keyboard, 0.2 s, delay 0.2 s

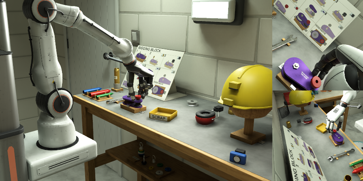R 4 450 1555, -1 100 0, 65 1 76, 39, tips 21 36 176, 34 97 178, 9 96 178, -14 57 94, -31 56 85. Base. Camera 533, 0 26 96, 100 1 0

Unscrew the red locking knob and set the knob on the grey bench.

> r1 e7 x1
